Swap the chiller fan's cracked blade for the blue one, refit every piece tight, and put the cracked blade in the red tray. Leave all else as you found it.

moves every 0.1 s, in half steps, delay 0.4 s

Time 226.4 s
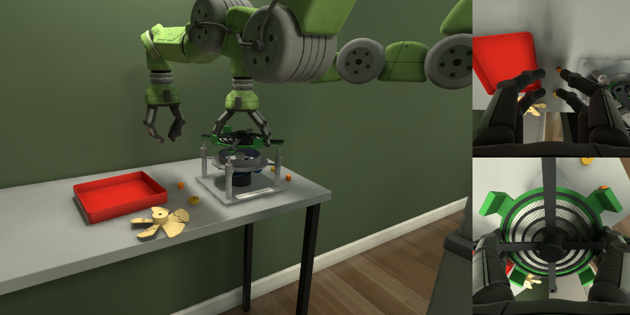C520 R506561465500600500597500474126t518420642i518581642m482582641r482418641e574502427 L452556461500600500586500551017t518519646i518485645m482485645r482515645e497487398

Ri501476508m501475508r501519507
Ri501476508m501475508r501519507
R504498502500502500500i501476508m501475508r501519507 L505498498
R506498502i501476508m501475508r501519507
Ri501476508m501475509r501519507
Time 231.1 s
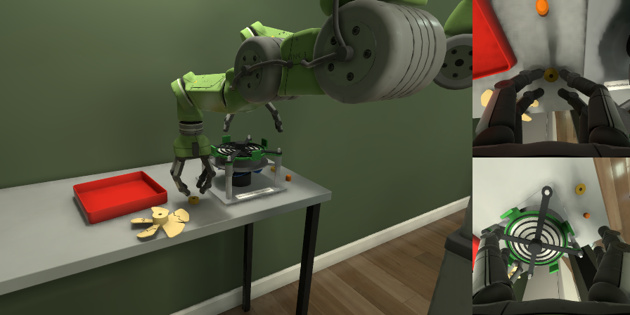C520 R516552476500600500600500506126t518422644i518578644m482578644r482423644e579497431 L475585434500600500593500536024t518520646i518480646m482480646r482520646e517505372

R524500521500480500500t500505500i500487500m500488500r500512500
R524500521500478500500t500508500i500488500m500488500r500511500
R524498521502478501500t500510500i500488500m500488500r500512500 L503498499
R524498521502478501500t500510500i500487500m500488500r500512500
R525498519500478500500t500509500i500488500m500488500r500512500 L503498499500502500500
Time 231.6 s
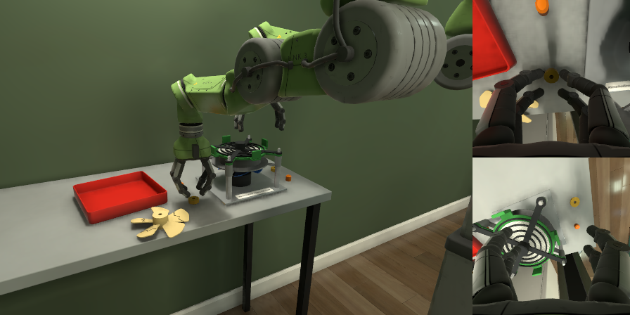C520 R522552482500600500597500524112t518432646i518560646m482561647r482441647e581496433 L475585434500600500593500536024t518520646i518480646m482480646r482520646e517505372

R524498521500478500500t500509500i500488500m500488500r500512500
R524498521500478500500t500509500i500488500m500488500r500512500
R524500521500478500500t500510500i500488500m500488500r500512500e504518510 Le506554491
R522500520500478500500t500510500i500488500m500488500r500512500
R523504518500478500500t500510500i500488500m500488500r500512500
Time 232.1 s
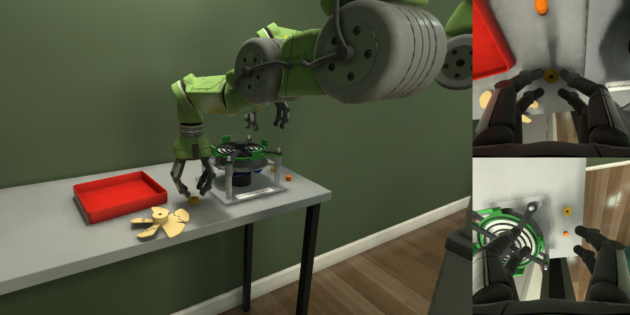C520 R528552488500600500590500543080t518447647i518543646m482544646r482458647e584495434 L475585434500600500594500535024t518520646i518480646m482480646r482520646e517505372

R521506517501478498500t500511500i500488500m500488500r500512500
R518514514501478498500t500512500i500495500m500490500r500505500 Le506554491
R514522512502478501500t500512500i500495500m500495500r500505500 Le506554491
R512530507502480501500t500512500i500497500m500496500 Le506554491
R510540506500480500500t500503500i500498500 Le506554491
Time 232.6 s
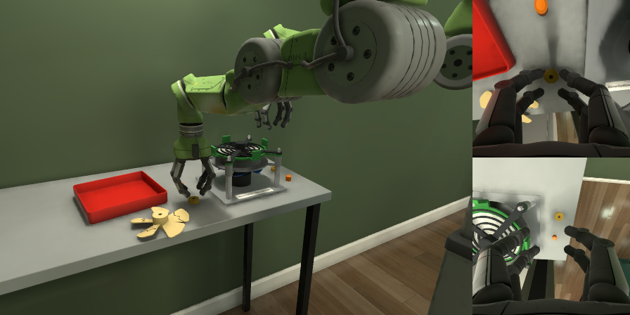C520 R533553493500600500580500560048t518462647i518525647m482527647r482475647e586497436 L475585434500600500594500535024t518520646i518480646m482480646r482520646e517505372

R509558506500482500500t500504498i500490497m500490497r500510497 Le506554491
R509578506500484500500t500503500i500499500m500499500r500501500 Le506554491
R507596503t500504499i500497499m500497499r500504499 Le506554491
R506598502t500509498i500491497m500490497r500510497 Le506554491
R504582502t500501501i500503501m500503501r500497501 Le506554491
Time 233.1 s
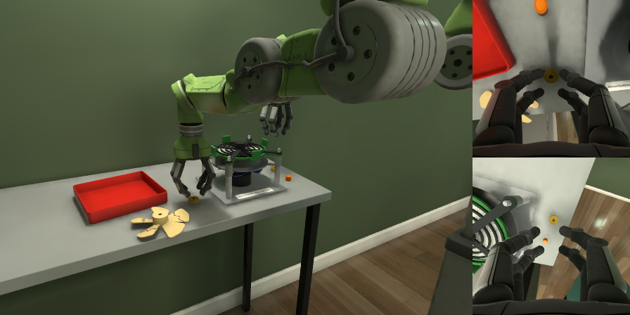C520 R536562496500600500567500574029t518475646i518520646m482519646r482481646e587500437 L475585434500600500594500535024t518520646i518480646m482480646r482520646e517505372

R504558500t500501500i500499500m500499500r500501500 Le506554491
R503530499t500498501i500507502m500508502r500492502
Rt500500501i500504501m500505501r500495501
Rt500500501
hold
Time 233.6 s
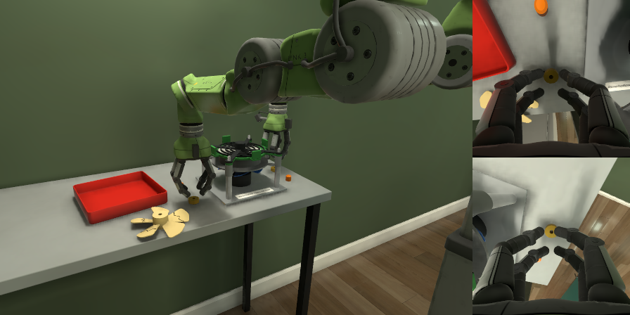C520 R537584496501600499564500577019t518480646i518516645m482515645r482485646e586509438 L475585435500600500594500535024t518520646i518480646m482480646r482520646e517505372

R501502498 L501502498
R503516499 L502516501
R505528498 L502530501
R504528500 L502530501
R501522498t500504500i500497500m500497500r500503500 L501522498t500497500i500502500m500502500r500498500
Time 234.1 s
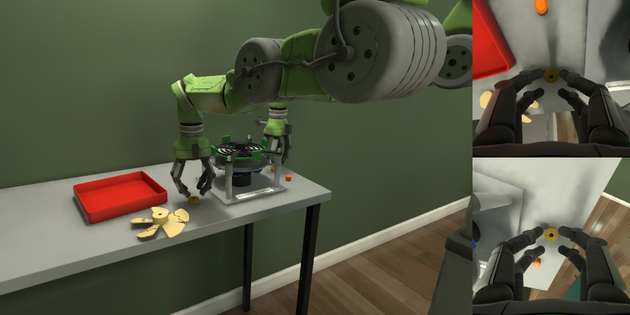C520 R537586496500600500565500576023t518480647i518519646m482520646r482480647e586510438 L475585434500600500594500535024t518520646i518480646m482480646r482520646e517506372

R501512498t500505500i500496500m500496500r500505500 L501512498t500495500i500504500m500504500r500496500
R502504496t500505500i500496500m500496500
R503500499t500505500i500496500m500496500r500505500 Lt500495500i500504500m500504500r500496500
Rt500505500i500496500m500496500r500505500 Lt500496500i500504500m500504500r500496500
Rt500505500i500496500m500496500r500505500 Lt500496500i500504500m500504500r500496500
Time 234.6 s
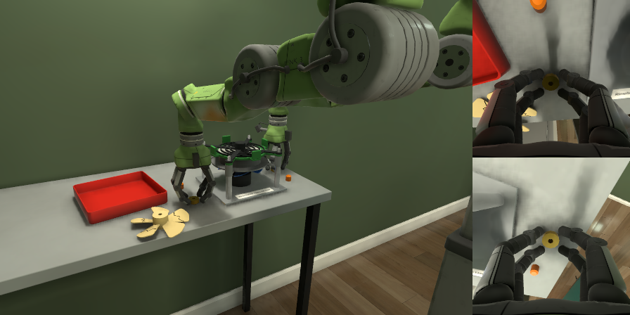C520 R537592496500600500565500576019t518483647i518518646m482518646r482482647e586512439 L475592435500600500594500535020t518518646i518482646m482482646r482518646e517508373

R501498498t500505500i500496500m500496500r500505500 Lt500496500i500504500m500504500r500496500
Rt500505500i500496500m500495500r500505500 Lt500496500i500504500m500504500r500496500
Rt500506500i500496500m500495500r500505500 Lt500495500i500504500m500504500r500496500
Ri500495500m500495500r500506500 Lt500501500i500499500m500499500r500496500
Ri500495500m500494499 L503500499t500499499i500502499m500502499r500498499
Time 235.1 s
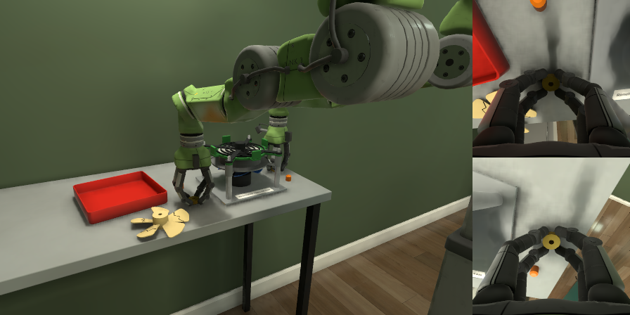C520 R538592496500600500565500576006t518490647i518512646m482513647r482489647e586512439 L475592435500600500594500535008t518511646i518487646m482487646r482513646e517508373

Ri500494500m500493499 Lt500495498i500508497m500507497r500494497
Rt500505498i500495498m500494498r500506498 Lt500492497i500511496m500511496r500491496e503514497
Rt500508496i500490495m500489495r500511495 Lt500493497i500509496m500509496
Rt500510495i500487494m500487494r500514493 Li500508497m500508497e502512496
Rt500511495i500485493m500485493r500516492 Lt500495498
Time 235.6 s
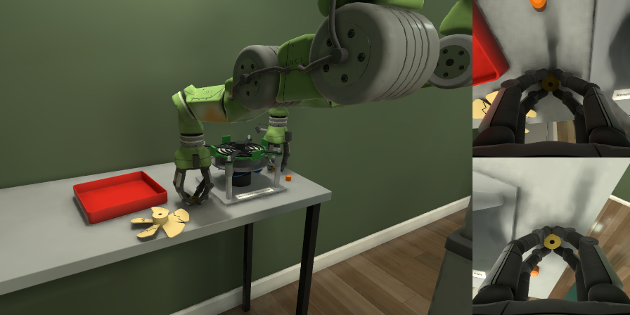C520 R537592496500600500565500576000t519493648i518509648m482510648r482492648e586512439 L475592435500600500594500535004t518509646i518489646m482489646r482510646e517508373

Rm500485493
Li500508497
R501492498t499508496 L501492498
R501480498 L501480498
R501456498501496503500 L503456499e504492495
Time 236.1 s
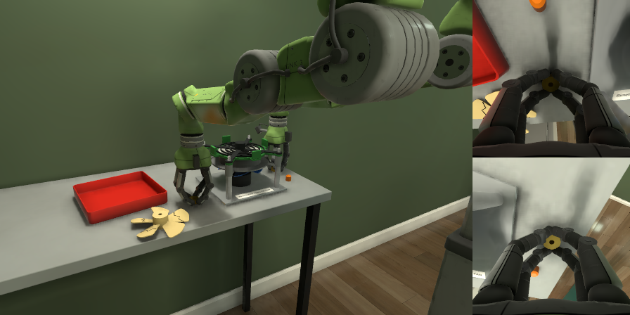C520 R538592496500600500565500576000t520498646i518507646m482507647r482495647e586512439 L475592435500600500594500535002t519508646i518490646m482490646r482509646e517510373

R501426498499492502500e504486495 L505428498e508494490
R494404498500486500500e498462499 L509408499e509496489
R486394497500478500500e494470504 L518398499e509498493
R472394495500472500500e481442510 L529398503500492500500t499494497i500510496m500509497r500490496e510496496
R457404493499472497500e484462508 L546408504500478500500t499493497i500512495m500510496r500489495e514496497
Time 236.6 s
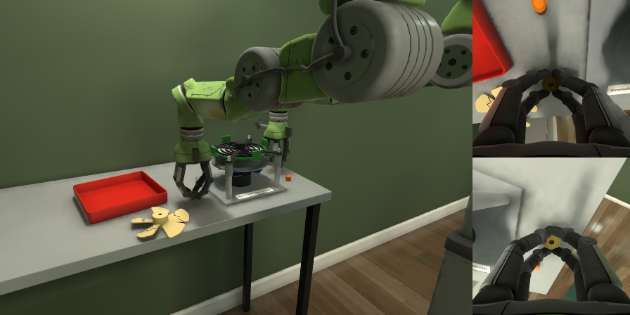C520 R537584496499600500562500578000t520498646i518507646m482507646r482495647e587510437 L475584435500600500594500535002t519508646i518490646m482490646r482509646e518508371

R436416493501472498500 L565424509500460500500m500511496r500488495e519494497
R418452488498474499500 L585454509499444497500t500493497e524502495
R416472490498480499500 L584474510499446497500m500508496r500491496
R433496490500488500500 L571492507499462497500
R459504494 L546496504498480499500
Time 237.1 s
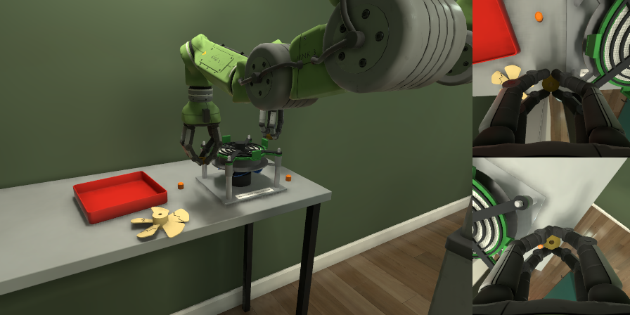C520 R526558495500600501541500591000t520498646i518507646m482507646r482495647e582500439 L486559436499600501585500552000t519506645i518492645m482493645r482507645e522508368

R484504496
L509498499
L503500499501498498500
hold
hold
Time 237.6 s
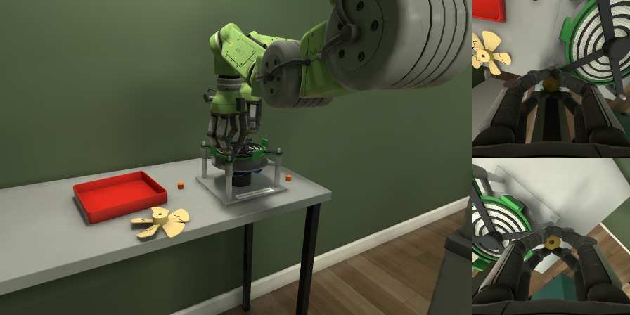C520 R514557494500600500535500594000t520498646i518507646m482507646r482495647e572496442 L498557438499600500570501571000t519506645i518492645m482493645r482507645e527506366

hold
hold
R502502496 L503502499
R502504496 L501506498
R502506496 L501508498
R501504498 L501508498
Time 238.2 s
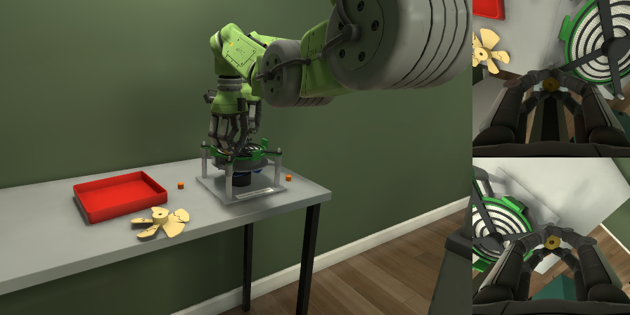C520 R514557494500600500535500594000t520498646i518507646m482507646r482495647e572496442 L498557438500600500570500572000t519506645i518492645m482493645r482507645e527506366

R501506498 L503508499
R503506499 L503508499
R503508497 L503506499
R503508499 L501506498t499494497i501509496m501507497r501492497
R503508499
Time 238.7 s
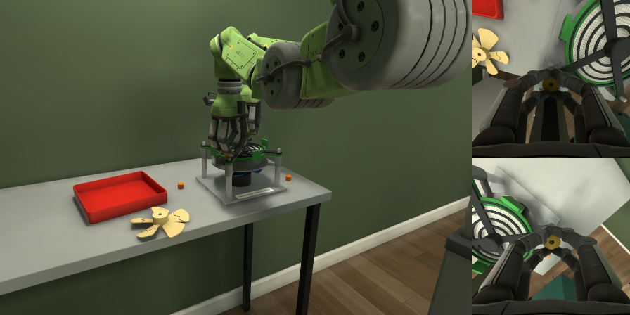C520 R513559494500600500535500594000t520498646i518507646m482507646r482495647e572497442 L498560438500600500570500572000t519506645i518492645m482493645r482507645e527507366

R503506499
hold
R503502499
Li501509496m501507497r501492496
Li501509496m501507497r501492496
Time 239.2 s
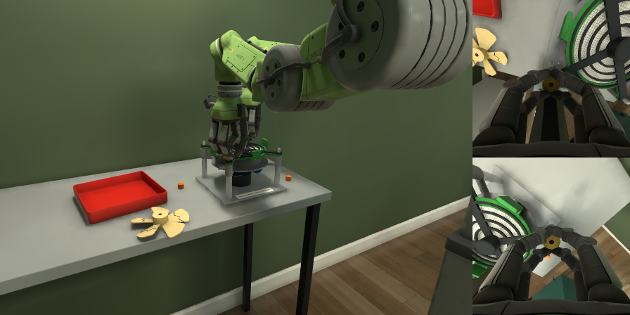C520 R514561494500600500535500594000t520498646i518507646m482506646r482495647e572498442 L499561438500600500570500572000t519506645i518492645m482493645r482507645e527508366

R503502499500506500500 L501500498500508500500i501509496m501507497r501492496
R503502499500544500500 L501500498500546500500i501509496m501507497r501492497
R503502499500586500500 L501500498499588502500t499493497i500510496m500510496r500491496
R503502499500610500500 L501500498499612502500
R503502499500614500500 L503500499500618500500
R503502499500616500500 L503500499500618500500
R503502499500616500500 L501500498500618500500
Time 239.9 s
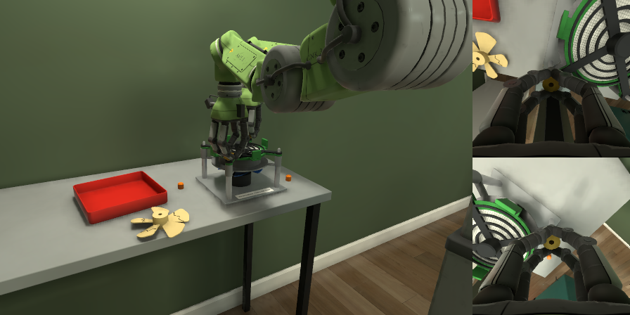C520 R514561494500600500552500585000t520498646i518506646m482506646r482495647e572499442 L498561438500600500583500555000t519506645i518492645m482493645r482507645e527509366

R503502499500616500500 L501500498500618500500
R503502499499616502500 L501500498500618500500
R503502499500616500500 L503500499500618500500
R503502497500616500500 L503500499499616502500
R503502497498616499500 L503500499499616502500
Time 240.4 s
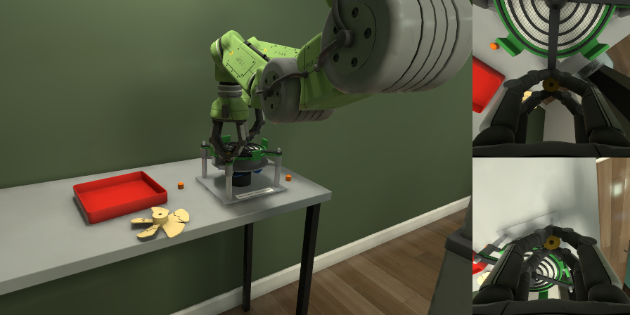C520 R513561494500600500600500502000t520498646i518506646m482506646r482495647e572504442 L498561438500600500590500457000t519505645i518492645m482494645r482507645e526513367

R503502497498614499500 L503500499498618499500
R503502497500614500500 L503500499498618499500
R503502497500616500500 L501500498500618500500
R502502496500616500500 L503500499500616500500
R502502496500616500500 L503500499500616500500
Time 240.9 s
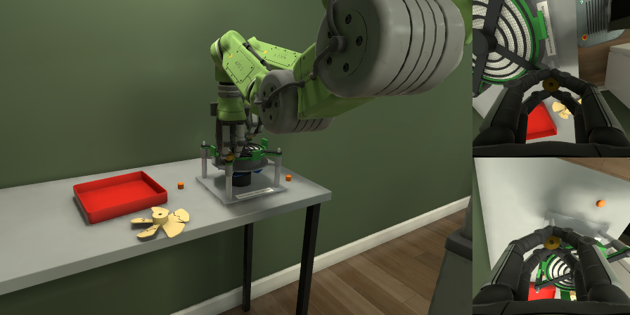C520 R514561494500600500546500411000t520498646i518506646m482506646r482495647e571508443 L498561438500600500498500400000t519505645i518492645m482494645r482507645e526517368

R502502496500616500500 L503500499499618502500e498500504
R502502496497616501500 L501500498500618500500
R502502496497614501500 L501500498500618500500e498498504
R501502498500616500500 L501500498500618500500
R502502496500616500500 L501498498499618502500e500496500
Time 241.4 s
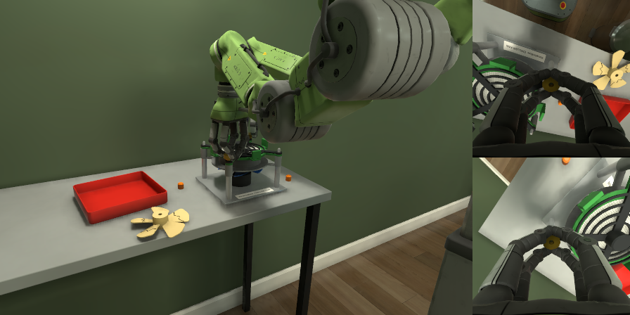C520 R514561494500600501458501409000t520498646i518506646m482506646r482495647e571511443 L499561438500600500418500442000t519505645i518492645m482494645r482507645e526521369

R501502498500616500500 L501500498500618500500
R501502498500616500500 L501500498500618500500e500496500
R501502498500614500500 L501500498500616500500
R501502498499614502500 L501500498500616500500e500498500
R501502498499616502500i500488494m500488494 L501500498500618500500i500511495r500490496
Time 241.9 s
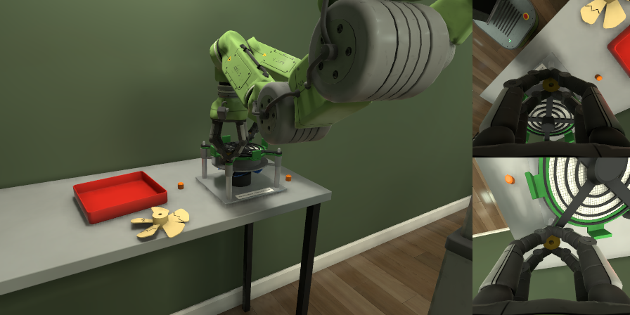C520 R514561494500600500401500488000t520498646i518506646m482506646r482495647e571514443 L499561438500600500409500542000t519505645i518492645m482494645r482507645e526520369

R501502498500616500500t499503497i500493496m500493496r500508495 L501500498500618500500t499498498i500506497m500504497r500494497
R501502498500608500500t499493500i500502499m500502499r500497499 L501500498500610500500t499505500i500498500m500496500r500503500
R501500498500572500500t499488501i500509501m500509501r500490500 L501500498500572500500t499510501i500492501m500490501r500508501
R503500499500522500500t499487501i500510501m500510501r500489501 L501500498502522501500t499510502i500491502m500490502r500509502
R502498496500460500500t499489501i500511501m500510501r500489501 L502498501502460501500t499509502i500491502m500490502r500509502
